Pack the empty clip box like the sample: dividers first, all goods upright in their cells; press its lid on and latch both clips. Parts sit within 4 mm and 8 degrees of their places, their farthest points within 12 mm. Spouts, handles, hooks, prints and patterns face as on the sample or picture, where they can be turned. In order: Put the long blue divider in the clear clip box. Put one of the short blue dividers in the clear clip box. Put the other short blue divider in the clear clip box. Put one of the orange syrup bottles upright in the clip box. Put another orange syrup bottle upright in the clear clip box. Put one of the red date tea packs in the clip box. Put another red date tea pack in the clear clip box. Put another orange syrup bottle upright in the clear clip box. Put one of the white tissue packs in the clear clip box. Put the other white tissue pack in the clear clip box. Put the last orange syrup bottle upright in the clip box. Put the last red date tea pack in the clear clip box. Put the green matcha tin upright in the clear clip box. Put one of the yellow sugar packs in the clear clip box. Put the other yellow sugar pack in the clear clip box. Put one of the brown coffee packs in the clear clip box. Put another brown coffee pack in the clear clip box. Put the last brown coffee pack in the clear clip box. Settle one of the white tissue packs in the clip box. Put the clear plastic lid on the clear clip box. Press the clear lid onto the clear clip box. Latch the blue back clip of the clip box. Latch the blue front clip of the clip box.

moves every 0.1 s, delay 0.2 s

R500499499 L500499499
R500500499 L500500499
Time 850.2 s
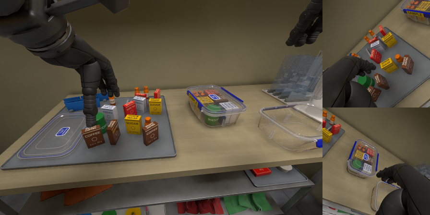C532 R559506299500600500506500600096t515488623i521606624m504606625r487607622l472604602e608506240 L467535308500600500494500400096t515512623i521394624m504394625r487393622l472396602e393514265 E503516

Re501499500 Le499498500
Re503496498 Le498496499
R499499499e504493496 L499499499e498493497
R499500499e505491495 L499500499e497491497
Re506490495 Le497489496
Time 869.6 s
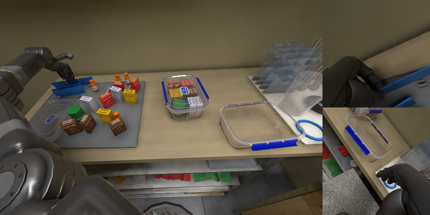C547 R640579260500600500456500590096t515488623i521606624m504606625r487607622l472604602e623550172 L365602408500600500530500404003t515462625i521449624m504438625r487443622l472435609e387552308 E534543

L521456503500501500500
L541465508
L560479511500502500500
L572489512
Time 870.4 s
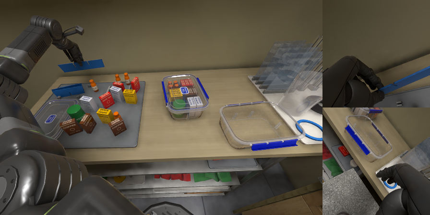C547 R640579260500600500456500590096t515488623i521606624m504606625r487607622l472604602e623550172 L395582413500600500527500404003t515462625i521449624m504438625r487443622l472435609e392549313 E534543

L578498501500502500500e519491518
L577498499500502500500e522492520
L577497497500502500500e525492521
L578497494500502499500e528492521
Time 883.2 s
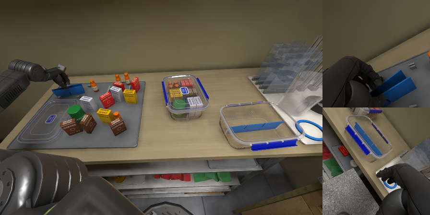C547 R640579260500600500456500590096t515488623i521606624m504606625r487607622l472604602e623550172 L368601391495598520525521405016t515469624i522438625m504437625r487437621l472435610e374562280 E534543

L501501501
L502505501
L502510501
L502514500
L502514500
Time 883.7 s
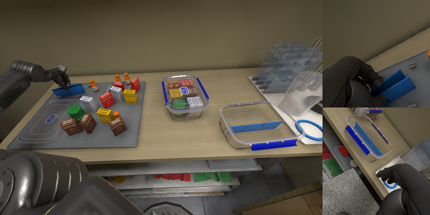C547 R640579260500600500456500590096t515488623i521606624m504606625r487607622l472604602e623550172 L368603391495598520525521405016t515469624i522438625m504437625r487437621l472435610e374562280 E534543

L502513500
L501509500
hold
hold
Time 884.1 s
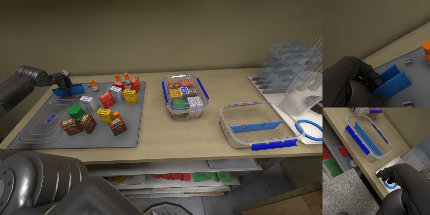C547 R640579260500600500456500590096t515488623i521606624m504606625r487607622l472604602e623550172 L368609391495598520525521405016t515469624i522438625m504437625r487437621l472435610e374562280 E534543

hold
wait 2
L502499501
L503499501
hold
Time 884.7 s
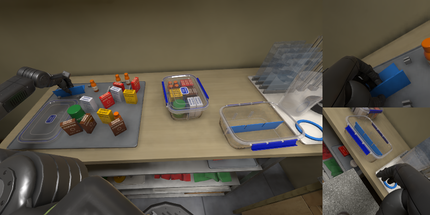C547 R640579260500600500456500590096t515488623i521606624m504606625r487607622l472604602e623550172 L368609391495598520525521405016t515469624i522438625m504437625r487437621l472435610e374562280 E534543

L502499500
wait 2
Lt500497500i499505500r500504500
Lt501488499i499506500
Li500506500
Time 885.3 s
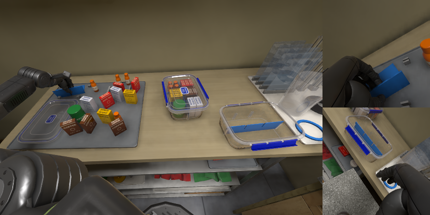C547 R640579260500600500456500590096t515488623i521606624m504606625r487607622l472604602e623550172 L369609391495598520525521405016t515469624i522438625m504437625r487437621l472435610e374562280 E534543

Lt501491499i500503500
hold
Lt500495499
Lt500493498i500503499
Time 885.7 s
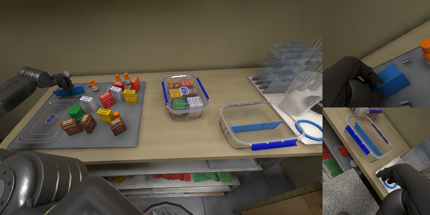C547 R640579260500600500456500590096t515488623i521606624m504606625r487607622l472604602e623550172 L369609391495598520525521405003t516459624i521443626m504437625r487441621l472435610e374562280 E534543

Lt500492498i500504499
Lt500492497i500505498
Li500507498r500501500
Lt500493496i499509497r500502501
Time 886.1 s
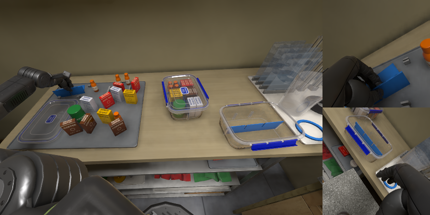C547 R640579260500600500456500590096t515488623i521606624m504606625r487607622l472604602e623550172 L369609391495598520525521405002t516457624i521443626m504437625r487440621l472435610e374562280 E534543

hold
hold
L501492500
L501484500
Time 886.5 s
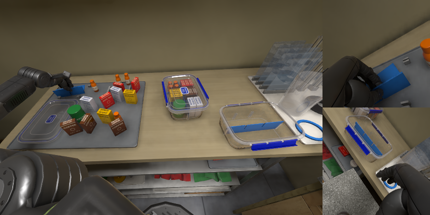C547 R640579260500600500456500590096t515488623i521606624m504606625r487607622l472604602e623550172 L369609391495598520525521405002t515458623i521444626m504437625r487441623l472435610e374562280 E534543

L501471500
L501462500e500499499
L502453500e501500503
L505451501
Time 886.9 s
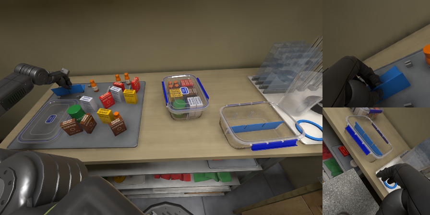C547 R640579260500600500456500590096t515488623i521606624m504606625r487607622l472604602e623550172 L369602391495598520525521405002t515458623i521445626m504437625r487441623l472435610e374561280 E534543

L520456505500503501500
L538466510500507501500
L557479515500511500500
L568490517500513500500
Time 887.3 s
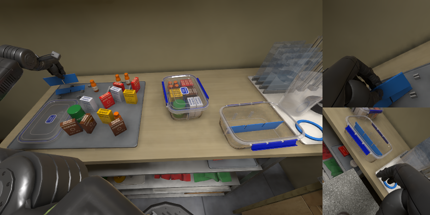C547 R640579260500600500456500590096t515488623i521606624m504606625r487607622l472604602e623550172 L373585392495598520522521405002t515458623i521445626m504437625r487441623l472435610e375560284 E534543

L574497516500514500500
L575498514500514500500
L575498512500514500500
L575498510500514500500
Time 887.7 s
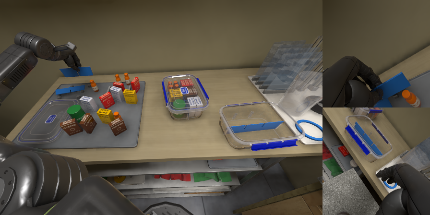C547 R640579260500600500456500590096t515488623i521606624m504606625r487607622l472604602e623550172 L398582398498598521506521402002t515458623i521445626m504437625r487441623l472435610e378556292 E534543

L577498507500515500500
L577498505500516500500
L576498502500515500500
L575498500500515499500
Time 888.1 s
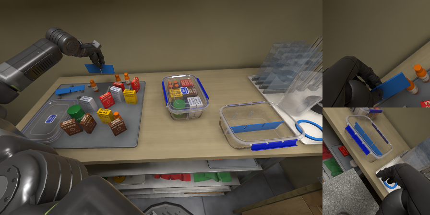C547 R640579260500600500456500590096t515488623i521606624m504606625r487607622l472604602e623550172 L427581401502598521488521403002t515458623i521445626m504437625r487441623l472435610e383552302 E534543

L577498497500516499500
L576498494500516499500
Re501500500 L576498491500516500500e527489528
L575499488500516500500e529487528
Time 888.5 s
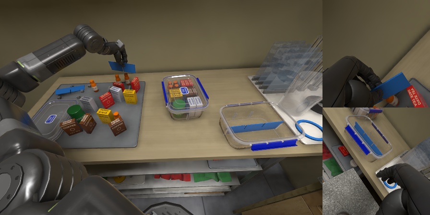C547 R640579260500600500456500590096t515488623i521606624m504606625r487607622l472604602e623550172 L455581401507598520468521407002t515458623i521445626m504437625r487441623l472435610e392550313 E534543

L575498485500516500500
L573499483500516500500
L573499479500516500500
L571499477500516499500e535492522
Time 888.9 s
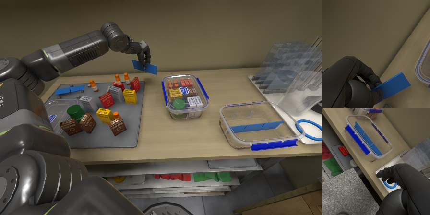C547 R640579260500600500456500590096t515488623i521606624m504606625r487607622l472604602e623550172 L483580396510598518450520416002t515458623i521445626m504437625r487441623l472435610e403545323 E534543

L571499473500516499500e536492520
L569499471500516500500e539492519
L568499468500516500500e540492517
L566499466500516500500
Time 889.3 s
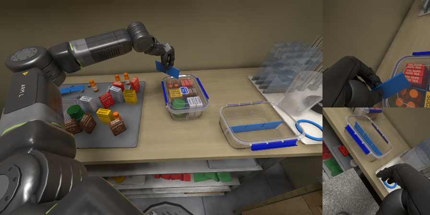C547 R640579260500600500456500590096t515488623i521606624m504606625r487607622l472604602e623550172 L511581387514598515433520428002t515458623i521445626m504437625r487441623l472435610e418542331 E534543

L564499463500515499500
L564500461500515499500
L562500458500515499500e546496509
L560500456500515500500e547494506
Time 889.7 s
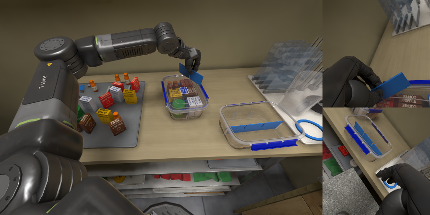C547 R640579260500600500456500590096t515488623i521606624m504606625r487607622l472604602e623550172 L536581374516598512420520443002t515458623i521445626m504437625r487441623l472435610e434541337 E534543

L559499454500515500500e549496504
L558500452500515500500e551500502
L556502451500515499500e550500499
L554499449500515499500
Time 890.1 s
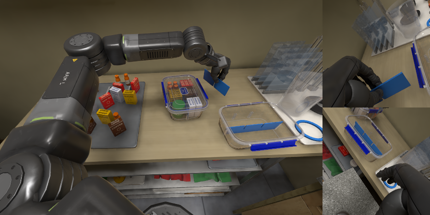C547 R640579260500600500456500590096t515488623i521606624m504606625r487607622l472604602e623551172 L559581357518598508410520460002t515458623i521445626m504437625r487441623l472435610e452540339 E534543

L551499448500514499500
L550501446500514500500
L547504448500513500500e550501487
L543507453500511499500
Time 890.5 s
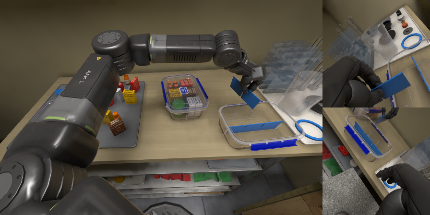C547 R640579260500600500456500590096t515488623i521606624m504606625r487607622l472604602e622550172 L580582337519598504405520478002t515458623i521445626m504437625r487441623l472435610e471540336 E534543

L528519468500507499500
L513529483500504499500
L502530495
L499522499
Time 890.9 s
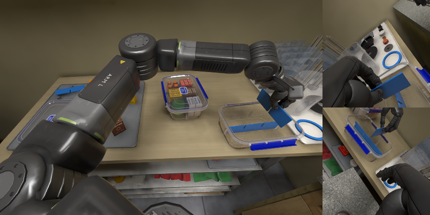C547 R640579260500600500456500590096t515488623i521606624m504606625r487607622l472604602e622550172 L594587322520598502402520490002t515458623i521445626m504437625r487441623l472435610e483543333 E534543

L498511500
hold
hold
hold
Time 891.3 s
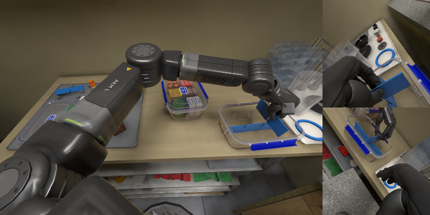C547 R640579260500600500456500590096t515488623i521606624m504606625r487607622l472604602e622550172 L595595321520598502402520491002t515458623i521445626m504437625r487441623l472435610e484547332 E534543

hold
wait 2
L497498500
hold
hold
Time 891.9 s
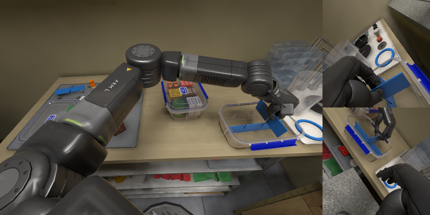C547 R640579260500600500456500590096t515488623i521606624m504606625r487607622l472604602e622550172 L595595321520598502402520491002t515458623i521445626m504437625r487441623l472435610e484547333 E534543

hold
L499500499500499500500
L499502498501497500500
L499504497501496499500
L498503498501497499500
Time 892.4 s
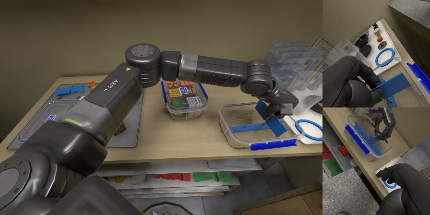C547 R640579260500600500456500590096t515488623i521606624m504606625r487607622l472604602e622550172 L594595321520598502403520490002t515458623i521445626m504437625r487441623l472435610e484546333 E534543

L498502499500498500500
L498500500500499500500
hold
hold
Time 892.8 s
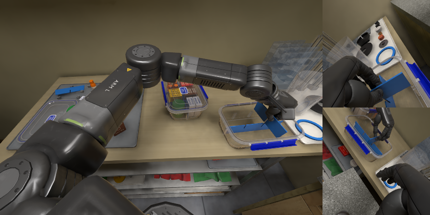C547 R640579260500600500456500590096t515488623i521606624m504606625r487607622l472604602e622550172 L594596320520598504403521487002t515458623i521445626m504437625r487441623l472435610e484547333 E534543

hold
L499500500
L499501500
L499502500
L498502500
L498503500
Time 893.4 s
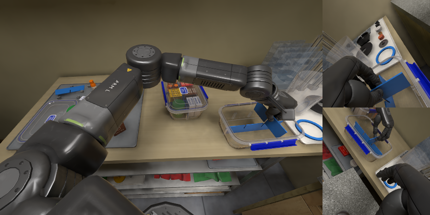C547 R640579260500600500456500590096t515488623i521606624m504606625r487607622l472604602e622550172 L594597320521598504403521487002t515458623i521445626m504437625r487441623l472435610e484547333 E534543

L498503500e503498499
L499504500e502499499
L499503500
hold
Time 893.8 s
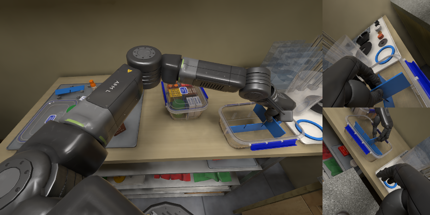C547 R640579260500600500456500590096t515488623i521606624m504606625r487607622l472604602e622550172 L594598321520598504403521487001t515458623i521445626m504437625r487441623l472435610e484547333 E534543

hold
hold
L499500501497499500500
L499501501495499499500
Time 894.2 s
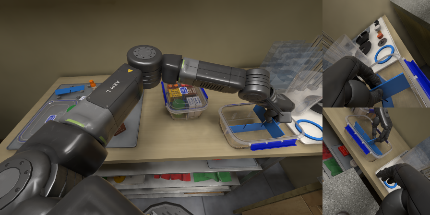C547 R640579260500600500456500590096t515488623i521606624m504606625r487607622l472604602e622550172 L594599321521598504403521487001t515457623i521445626m504437625r487441623l472435610e484548333 E534543

L498501502494499499500
L498502501496500499500
L498502501
L499503499
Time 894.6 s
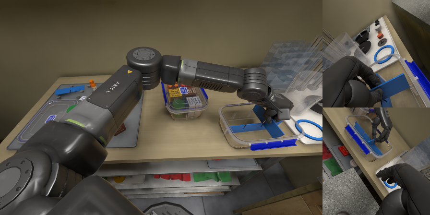C547 R640579260500600500456500590096t515488623i521606624m504606625r487607622l472604602e622550172 L594600321521598498403521484001t515457623i521444626m504437625r487441623l472435610e483549333 E534543

L499503499
L499503499
L499502500
hold
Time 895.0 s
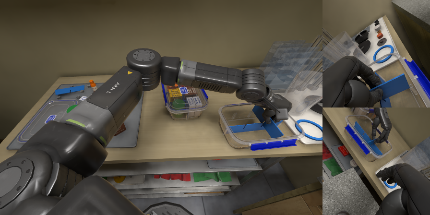C547 R640579260500600500456500590096t515488623i521606624m504606625r487607622l472604602e622550172 L594601321522598497403521485001t515457623i521444626m504437625r487441623l472435610e483550333 E534543

hold
hold
L499499499498500500500
L499498499496500500500
L499499500495500499500
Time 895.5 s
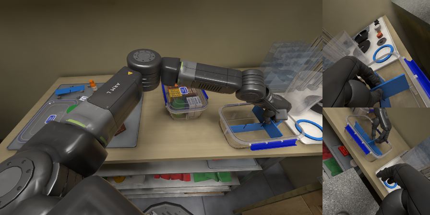C547 R640579260500600500456500590096t515488623i521606624m504606625r487607622l472604602e622550172 L594601321521598497403521485001t515457623i521444626m504437625r487441623l472435610e483550333 E534543

L498499501496501499500
L498500501496501499500
L498500501496500500500
hold
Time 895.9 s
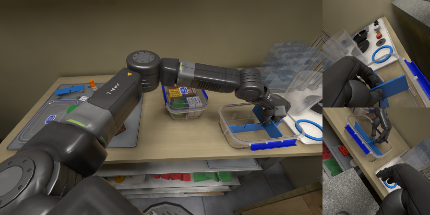C547 R640579260500600500456500590096t515488623i521606624m504606625r487607622l472604602e622550172 L594601321522597491403520484001t515457623i521444626m504437625r487441623l472435610e482552333 E534543

L499500500499500500500
hold
hold
hold
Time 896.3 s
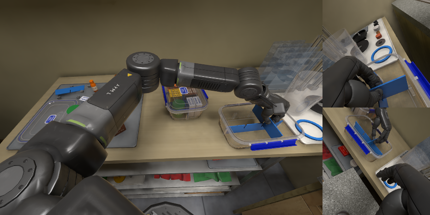C547 R640579260500600500456500590096t515488623i521606624m504606625r487607622l472604602e622550172 L594602321522597489403520484001t515457622i521444626m504437625r487441623l472435610e482552333 E534543

L499500500499500500500
L499500500498500500500
L498500501497500499500
L498500501496500499500
L498500501496500499500
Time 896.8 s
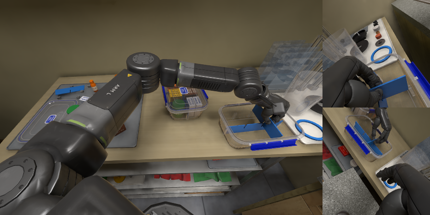C547 R640579260500600500456500590096t515488623i521606624m504606625r487607622l472604602e622550172 L594602321522597487403520483001t515457622i521444626m504437625r487441623l472435610e482553333 E534543

L499500500496500500500
L499500500497500500500
L499500500497500500500
hold
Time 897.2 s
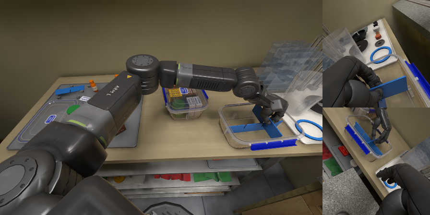C547 R640579260500600500456500590096t515488623i521606624m504606625r487607622l472604602e622550172 L594602321522596483404519482001t515457622i521444626m504437625r487441623l472435610e482555334 E534543

hold
hold
L499498500498500499500
L499498500496500499500
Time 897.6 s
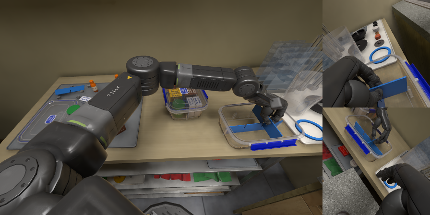C547 R640579260500600500456500590096t515488623i521606624m504606625r487607622l472604602e622550172 L594602321523595481404519482001t515457622i521444626m504437625r487441623l472435610e482555334 E534543

L498498500495500499500
L498498500495500499500
L498499501495500499500
L498500501496500500500
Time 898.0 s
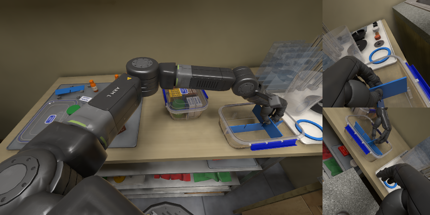C547 R640579260500600500456500590096t515488623i521606624m504606625r487607622l472604602e622550172 L594602321523594476404519481001t515457622i521444626m504437625r487441623l472435610e481557334 E534543

hold
L499500500499500500500
hold
hold
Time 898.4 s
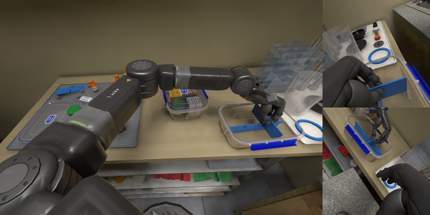C547 R640579260500600500456500590096t515488623i521606624m504606625r487607622l472604602e622550172 L594602321523593472404518480001t515457622i521444626m504437625r487441623l472435610e481558334 E534543

hold
L498502499499500500500
L498504498498500500500
L498506498
L499506499
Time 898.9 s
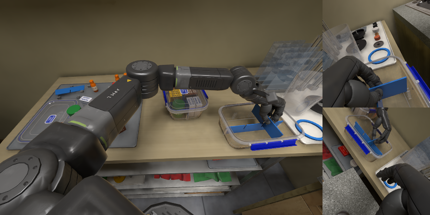C547 R640579260500600500456500590096t515488623i521606624m504606625r487607622l472604602e622550172 L594602321524593471404518480001t515457622i521444626m504437625r487441623l472435610e481559334 E534543

hold
L499502500
hold
hold
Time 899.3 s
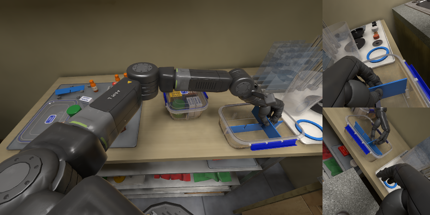C547 R640579260500600500456500590096t515488623i521606624m504606625r487607622l472604602e622550172 L594604321524593470404518480001t515457622i521444626m504437625r487441623l472435610e481560334 E534543

Lt500500501i500501500r500500499
Lt501500500i500501500r500501500
L498497500t500501500i500499500m500499500r500499500l500499500
L498492500t500501499i500499499m500498500r500498500l500498500
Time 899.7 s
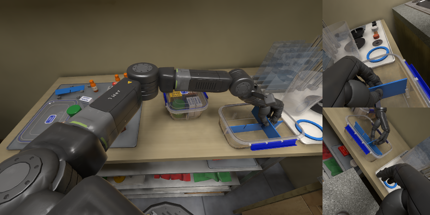C547 R640579260500600500456500590096t515488623i521606624m504606625r487607622l472604602e622550172 L594604321523593470404518480003t515458623i521443626m504437625r487441622l472435610e481560334 E534543

L499485500t500502499i500498499m500497500r500497500l500497500e500490501
L500481499t500502500i500497500m500497500r500497500l500497500e502487500
L501481500505501501500m500499500l500499500
L503484501510502503500t500504501i500496500m500501500r500497500l500502500
